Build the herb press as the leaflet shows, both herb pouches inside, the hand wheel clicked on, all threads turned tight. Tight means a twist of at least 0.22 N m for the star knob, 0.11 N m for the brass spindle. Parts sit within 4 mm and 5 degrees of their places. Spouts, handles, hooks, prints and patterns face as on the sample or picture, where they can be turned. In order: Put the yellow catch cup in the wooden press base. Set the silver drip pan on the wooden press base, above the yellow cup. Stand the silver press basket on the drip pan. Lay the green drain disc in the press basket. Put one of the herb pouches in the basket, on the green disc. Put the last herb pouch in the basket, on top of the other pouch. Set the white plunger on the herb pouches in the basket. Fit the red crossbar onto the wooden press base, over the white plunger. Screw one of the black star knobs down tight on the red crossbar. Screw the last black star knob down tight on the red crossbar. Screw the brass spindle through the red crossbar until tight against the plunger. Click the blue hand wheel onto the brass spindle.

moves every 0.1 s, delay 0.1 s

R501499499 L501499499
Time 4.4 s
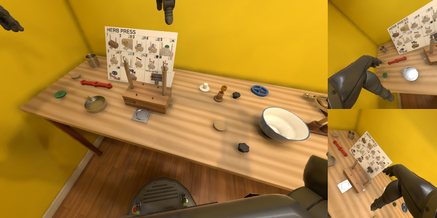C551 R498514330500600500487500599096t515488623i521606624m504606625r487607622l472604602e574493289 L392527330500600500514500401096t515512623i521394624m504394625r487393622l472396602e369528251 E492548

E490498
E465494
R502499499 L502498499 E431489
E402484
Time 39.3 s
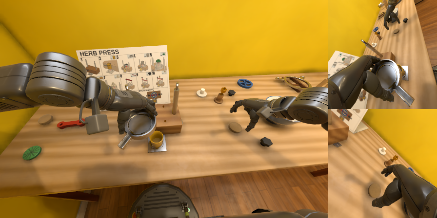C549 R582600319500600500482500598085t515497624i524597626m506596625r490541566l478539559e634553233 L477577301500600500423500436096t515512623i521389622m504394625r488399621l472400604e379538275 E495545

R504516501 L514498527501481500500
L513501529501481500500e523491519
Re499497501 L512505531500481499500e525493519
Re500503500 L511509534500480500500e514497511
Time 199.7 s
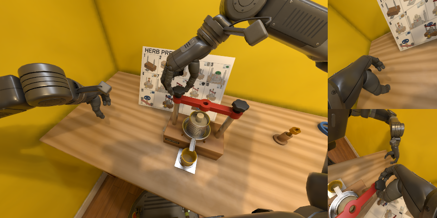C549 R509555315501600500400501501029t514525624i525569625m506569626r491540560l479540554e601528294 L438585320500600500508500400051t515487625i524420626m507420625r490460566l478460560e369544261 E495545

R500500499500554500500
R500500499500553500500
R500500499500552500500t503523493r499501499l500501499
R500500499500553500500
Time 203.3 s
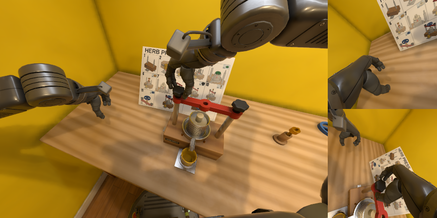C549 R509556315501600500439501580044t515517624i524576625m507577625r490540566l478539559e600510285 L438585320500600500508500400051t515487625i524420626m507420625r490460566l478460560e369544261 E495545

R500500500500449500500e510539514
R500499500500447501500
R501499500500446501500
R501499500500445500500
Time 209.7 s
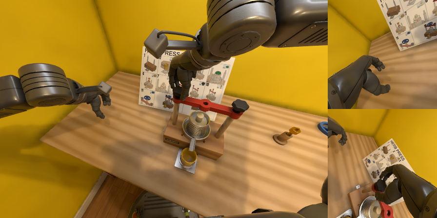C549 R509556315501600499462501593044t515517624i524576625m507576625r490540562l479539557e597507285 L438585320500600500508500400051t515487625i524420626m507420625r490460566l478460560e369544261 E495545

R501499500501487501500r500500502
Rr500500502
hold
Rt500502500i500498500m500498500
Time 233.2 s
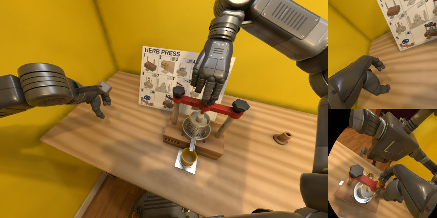C549 R529555308501600501463501407023t515528625i524566626m506565626r490540566l479539560e597533298 L439585320500600500508500400051t515487625i524420626m507420625r490460566l478460560e369544261 E495545

R501500499500523500500t501505499i499497499m500498499e516498488
R501500499500544500500t501513496i499493498m500495497r500500498l500500498
R502500499500556500500t502520494i499490497m500493496r500500497e538496466
R501500498500558501500t503521493i498489497m499492496l501500497
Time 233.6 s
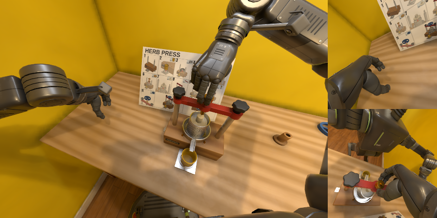C549 R529556308502600500429502429021t514529624i524565625m506563625r490540565l479539559e603533293 L439586320500600500508500400051t515487625i524420626m507420625r490460566l478460560e369544261 E495545

R500499498500558501500r500500497
R500499498500558501500t505520494r500500497l501501497
R499499498500556500500m500493497r500500497e522493467
R499499498501556500500t506520494r500500497l500500498
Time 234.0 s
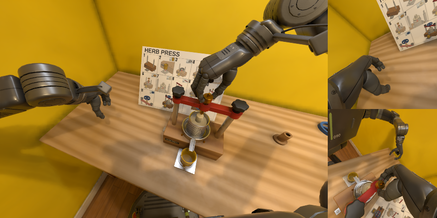C549 R529556308502600499400502503019t513529624i523565625m506562624r490540561l479540555e616532279 L438585320500600500508500400051t515487625i524420626m507420625r490460566l478460560e369544261 E495545

R498499498501555500500r500500497l500500498
R498499498501554501500
R498500498500553500500e493475497
R497500499500554500500r499501498l500501498
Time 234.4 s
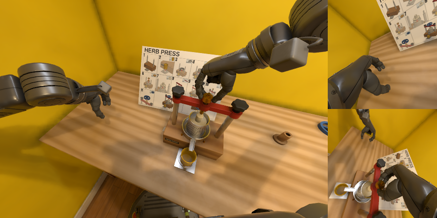C549 R529556308500600498430501571019t513529624i523565625m506562624r491540558l479540553e620527271 L438585320499600500508500400051t515487625i524420626m507420625r490460566l478460560e369544261 E495545

R497499499500556500500
R497500499501557500500e463455515
R497500500501558499500t507520494m500493498r500502499l500501499
R497499500501559499500e446452516
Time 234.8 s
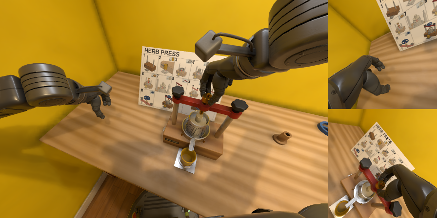C549 R529556308499600498501502600019t513529624i523565625m506562624r490541556l479541551e611513274 L438585320499600500508500400051t515487625i524420626m507420625r490460566l478460560e369544261 E495545

R497499501500558499500
R497500501500558499500e445465510
R497500502500559499500e445465501
R498500502501557499500e449467493
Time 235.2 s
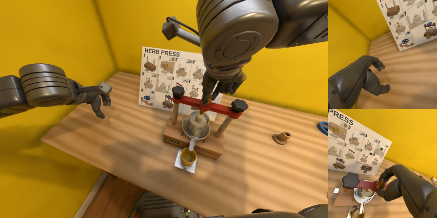C549 R529556307498600499573502568020t513529624i523565625m506563625r490542556l478542551e590496280 L438585320499600500508500400051t515487625i524420626m507420625r490460566l478460560e369544261 E495545

R498499502501545499500e460475491
R499499502501523500500
hold
R500499503
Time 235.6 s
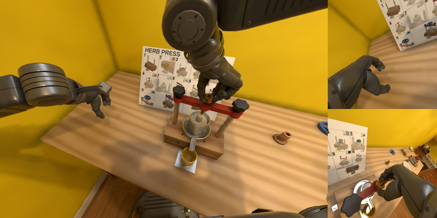C549 R530556307499600501597501524019t513530624i523566625m506563625r490542556l478542551e576486277 L439585320500600500508500400051t515487625i524420626m507420625r490460566l478460560e370544261 E495545

R500499503500500500500t507518495r500501500
Rt504509498i499495499m500496499
Rt499500500i500501500m500501500r500499500
R499500503500499500500t500499500r500499500
Rt500499500i500502500m500502500
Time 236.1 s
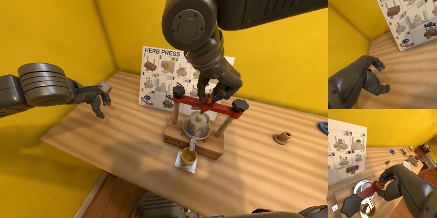C549 R529556307499600501597501524022t512528624i523567626m506564626r490542556l478542551e576486277 L439585320500600500508501400051t515487625i524420626m507420625r490460566l478460560e369544261 E495545

R500500502500485500500t501498500i500502500m500502500
R500499501500463500500t501497500i500503500m500503500e525506494
R501499500500448501500t502494500i500505500m500506499r500498502l500500503
R502499499500444501500i500503500m501506499r500499506l500499503
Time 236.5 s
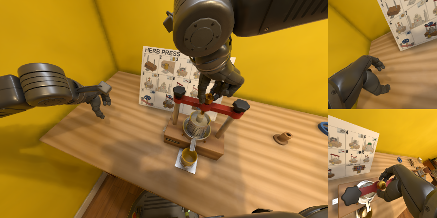C549 R529556308499600500584501555028t513526624i523570626m506568626r490542556l478542551e580487276 L439585320500600500508500400051t515487625i524420626m507420625r490460566l478460560e370543261 E495545

R502500499500443500500m501504500r500499505l501498506e553528491
R501500499500443500500t501499500m501500500l500499503
R500499499500443500500m500499500r500500502
R501499500500442500500r500500502l500500502e550548488
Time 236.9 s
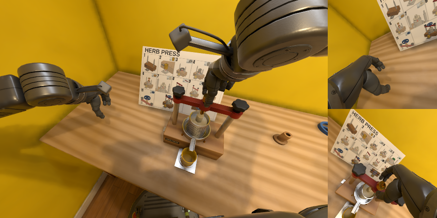C549 R529556308499600499518502598036t514522624i523572626m507573625r490540561l478540556e601499273 L439585320500600500508500400051t515487625i524420626m507420625r490460566l478460560e369544261 E495545

R501500500500443500500
R501500500500445500500r500500502
R500500500500447500500r500500502l500500501
R500499500500446500500r500500502l500500501e512541509
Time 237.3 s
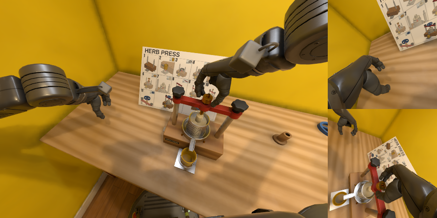C549 R529557308501600498443502582036t515521624i523572626m506572625r490540564l478540558e617518269 L438585320500600500508500400051t515487625i524420626m507420625r490460566l478460560e369544261 E495545

R500499500500445500500r500500502e504540519
R500500500500444500500
R500499500500442500500l501499501
R499500500500442500500
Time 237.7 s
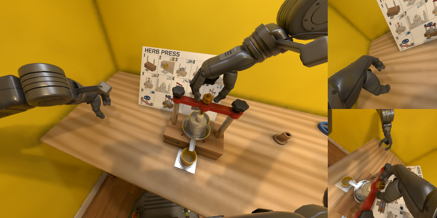C549 R529556308502600499402502517036t515521624i523572626m506572625r490540566l478540559e619532275 L438585320500600500508500400051t515487625i524420626m507420625r490460566l478460560e369544261 E495545

R499500500500442500500e474504534
R499500499500442500500
R500499499500443500500e464499535
R500499499500443500500e461494532
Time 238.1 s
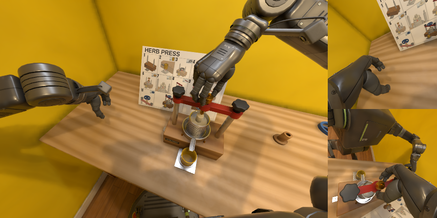C549 R529556308501600500420501439036t515521624i523572626m506572625r490540566l479539560e610534288 L438585320500600500508500400051t515487625i524420626m507420625r490460566l478460560e369544261 E495545

R500499499500451500500
R500499499500471500500
hold
hold
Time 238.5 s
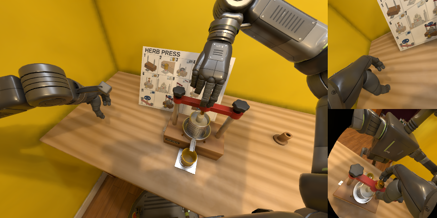C549 R529556308500600500464500407036t515521624i523572626m506572625r490540566l479539560e597534298 L439585320500600500508500400051t515487625i524420626m507420625r490460566l478460560e370544261 E495545

hold
hold
R500500499
R500500499
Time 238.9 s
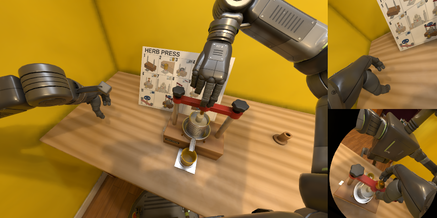C549 R529556308501600501464501407036t515521624i523572626m506572625r490540566l479539560e597534299 L438585320500600500508500400051t515487625i524420626m507420625r490460566l478460560e369544261 E495545

R501500499
hold
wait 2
Rt500505500i500495500m500496500
Ri500494500m500495500
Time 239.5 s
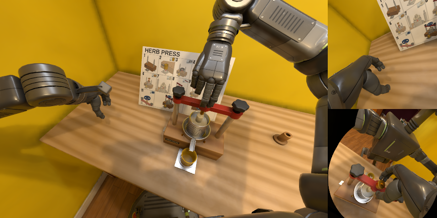C549 R529557308501600501464501407036t515521624i523572626m506572625r490540566l479539560e597534298 L438585320500600500508500400051t515487625i524420626m507420625r490460566l478460560e369544261 E495545

R500499499500501500500t500505500i500494500m500495500
Rt500504500i500494500m500495500
Rt500504500i500499499m500495500
R501499499500505500500t500502500m500495500
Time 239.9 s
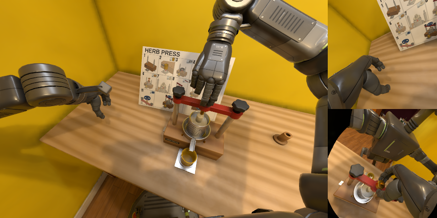C549 R529557308501600500463501407024t515527624i524567626m506566625r490540566l479539560e597534298 L439585320500600500508500400051t515487625i524420626m507420625r490460566l478460560e369544261 E495545

R501500499501523500500t500501500i500497499m500499500e518497486
R501500499501544500500t501508498i499492499m500497498r500500499l500500499
R502499499500555500500t502515496i499489498m500494497r500500497l500500497
R502499499500557500500t503521493i498488497m499492496e535498465
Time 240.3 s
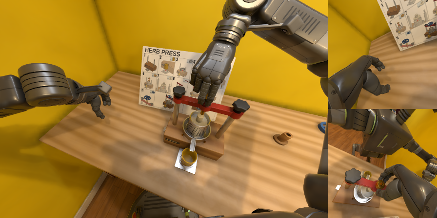C549 R529557308502600501436502423022t514528625i524566626m506564625r490540566l479539559e604533293 L439585320500600500508500400051t515487625i524420626m507420625r490460566l478460560e370544261 E495545

R501499499500558500500r500500497l501500497
R500499498501559501500t505520494i498487497m500492497r500500497l501501498
R500499498501557501500l501501498e522493466
R499499498500556500500r500500497l500500498
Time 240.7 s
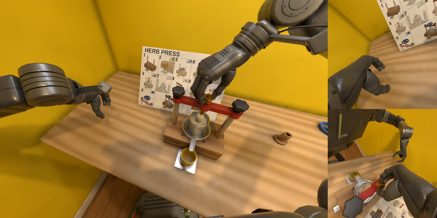C549 R529557308502600499400502493019t513529624i524565626m506562624r491540562l479539556e617533279 L438585320500600500508500400051t515487625i524420626m507420625r490460566l478460560e369544261 E495545

R499499498500554500500
R499499498501553500500t506520493i498488496r500500497l500500498
R499499498501554500500e493475497
R498499498500555500500
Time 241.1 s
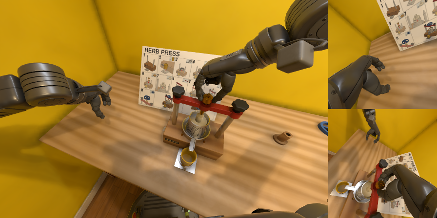C549 R529557308501600498423502564019t512529624i524564626m507562624r491540559l479540553e620528271 L438585320500600500508500400051t515487625i524420626m507420625r490460566l478460560e369543261 E495545

R498499499500555500500t507521493r499501498l500501499
R497499499501557499500e462455518
R497499499501558499500
R497498500501559499500t508521494r500502499l500501499e447453516
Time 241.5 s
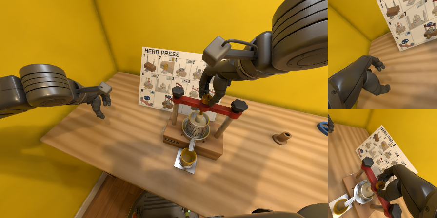C549 R529557308499600498490502600019t512529624i524564626m507562624r490541557l479541552e611514275 L438585320499600500508500400051t515487625i524420626m507420625r490460566l478460560e369544261 E495545

R497498500500558499500
R497498501500558499500e444458505
R497499501500558499500t509521493e445461499
R498498501501558499500e448466493
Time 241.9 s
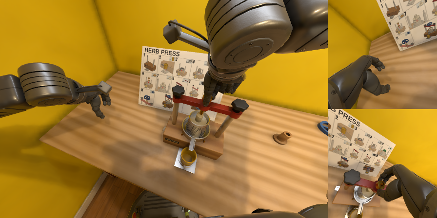C549 R530557307498600499567502575019t512528624i524564626m507562624r490542556l478542551e590497280 L438585320499600500508500400051t515487625i524420626m507420625r490460566l478460560e369544261 E495545

R498498502501544499500
R498498503501522500500
R499498503500506500500
hold
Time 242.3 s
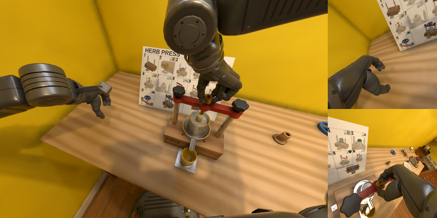C549 R530557307499600500597501525019t513529624i525565626m507563625r490543556l478542551e577488279 L439585320500600500508500400051t515487625i524420626m507420625r490460566l478460560e370544261 E495545

Rt509520494
Rt504510498i499494499m500497499
Rt500499500i500501500m500501500
R499498503500499501500
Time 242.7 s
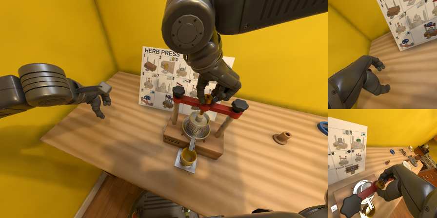C549 R530557307499600500597501524020t514529624i525565626m507563625r490543556l478542551e576488279 L439585320500600501508501400051t515487625i524420626m507420625r490460566l478460560e369544261 E495545

Rt500499500i500502500m500501500
R500499502500485501500t501498500i500502500m500501500e508500496
R500499502500464500500t501497500i500503500m500502500
R500499500500449500500t501494500i500506500m500506500r500498503l500499501
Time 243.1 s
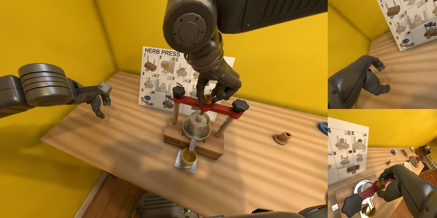C549 R529557308498600500595502531025t513527624i525567626m506566625r490543556l478542551e578488278 L439585320500600500508500400051t515487625i524420626m507420625r490460566l478460560e369544261 E495545

R501499499500445500500t501496500i499504499m500507499r500498506l500498505
R502499499500444501500m500505499r500498506l500499504e551527489
R502500499500444501500m500501500r500500503l500499503
R501500499500444500500t501500500r500500502l501498503
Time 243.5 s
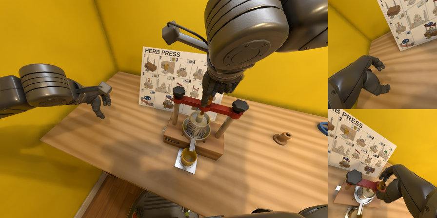C549 R529557308499600499548502588035t514522624i524572625m506573625r490540561l478540555e595496275 L439585320500600500508500400051t515487625i524420626m507420625r490460566l478460560e369544261 E495545

R500500500501444500500r500500502l501499503e548546487
R500499500500445500500
R501499499500445500500r500500502l500500502
R501499500500446500500r500500502
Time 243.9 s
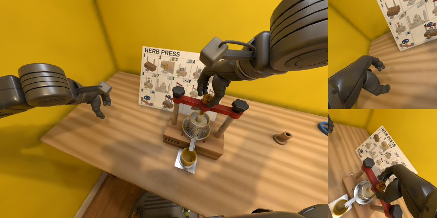C549 R529557308500600498471502596035t515522624i524572625m506572625r490540564l479539558e614513270 L438585320500600500508500400051t515487625i524420626m507420625r490460566l478460560e369544261 E495545

R500500500500447501500l500500501e514538504
R499499500500456501500
R500499500500475501500e501517508
R500499500
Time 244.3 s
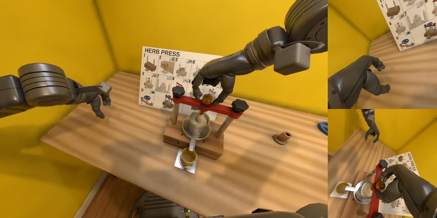C549 R529557308500600499415501553035t515522624i524572625m506572625r490540566l478539559e621528271 L438585320500600500508500400051t515487625i524420626m507420625r490460566l478460560e369544261 E495545

hold
hold
Rt500505500i500496500m500495500
R500500499500501499500
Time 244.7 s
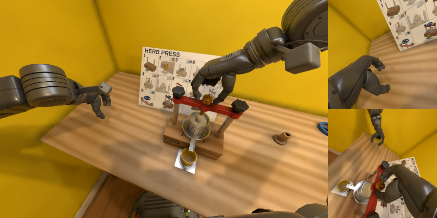C549 R529557308500600499412501547035t515522624i524572625m506572625r490540566l478539559e621530272 L438585320500600500508500400051t515487625i524420626m507420625r490460566l478460560e369544261 E495545

Ri500496500m500495500
R500499499500501500500t500499500i500496500m500495500
Ri500496500m500495500
Ri500496500m500495500
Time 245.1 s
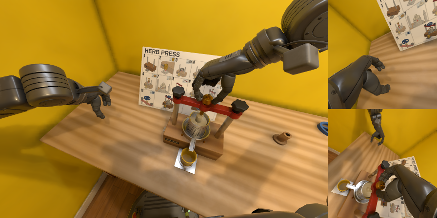C549 R529558308501600499412501548026t515525624i524567625m506566625r490540566l478539559e621530272 L438585320500600500508500400051t515487625i524420626m507420625r490460566l478460560e369544261 E495545

R500499500500501500500i500496500m500499500
Ri500495500
Rt500506499i500498499m500496498
R500500499500504500500t501517496i499493498m499491497r500500498l501501498
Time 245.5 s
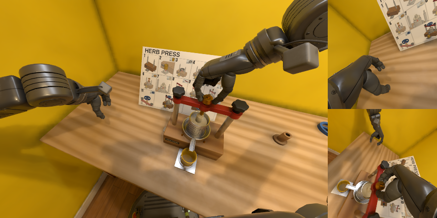C549 R529557308501600498413501549025t515524624i524563626m506564626r490540566l478539559e621530272 L438585320500600500508500400051t515487625i524420626m507420625r490460566l478460560e369544261 E495545

R500500499500521500500t502523493i498490496m499489495r500500497
R500499499500540499500l501501497
R500499499500550499500i498490497m500489496r500500497e489473502
R500499499501553500500t503523493i498488496m500488495r500500497l500500498
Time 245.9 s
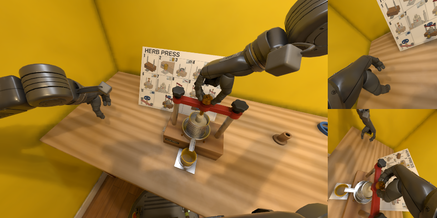C549 R529558308501600498429502571020t514527624i524563625m506562625r490540563l479540557e620527271 L438585320500600500508500400051t515487625i524420626m507420625r490460566l478460560e369544261 E495545

R500499499501553500500t504526491i498486495m500486494r500500497l500500498
R499499499500553500500t504529489i498485494m499485493r500500497l500500498e463458517
R499499499500553499500l500501498
R499499499500551499500i497486495r500501497l500501498
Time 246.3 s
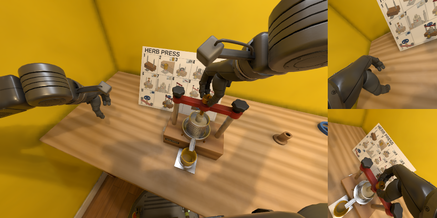C549 R529557308499600498496502600020t514527624i524562625m506562625r490540560l479540554e610513276 L438585320499600500508500400051t515487625i524420626m507420625r490460566l478460560e369544261 E495545

R499499500500541499500l500501498e461471511
R499498500500529500500
R499498499500523500500t507529489r499501499l500501499
R500499499500521500500e479483499
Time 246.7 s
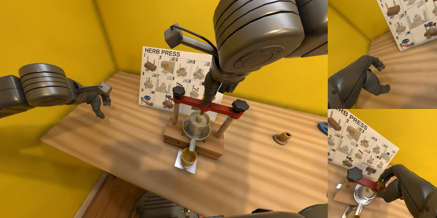C549 R530557308499600500552501586019t512528624i524562625m505562625r490541557l478541552e595500280 L439585320500600500508500400051t515487625i524420626m507420625r490460566l478460560e369544261 E495545

R500498499499521500500e478479494
R500498499499521500500m500484492r500501499
R500498499500521500500
R500498499500521500500t510529489m500483492r500501499e482492501
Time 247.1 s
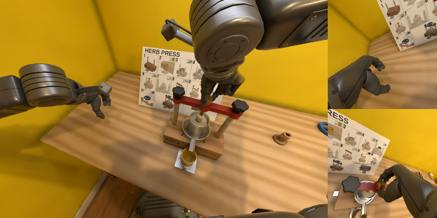C549 R529558308499600500574501567019t510528623i524561625m505563625r490542556l478542551e587494280 L439585320500600500508500400051t515487625i524420626m507420625r490460566l478460560e369544261 E495545

R500498499500521500500e480486494
R500498499500521500500t512529489e480485492
R500498499500522500500
R499498499500521500500t515529489
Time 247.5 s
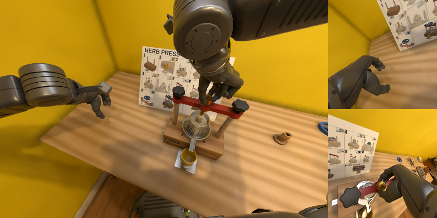C549 R529558308499600501591501542018t508528623i524561625m505563625r490543556l478542551e580489278 L438585320500600500508500400051t515487625i524420626m507420625r490460566l478460560e369544261 E495545

R499498498499513500500
Rt519528489m500481491
R500498498500502501500t521528489
R500498498500501501500
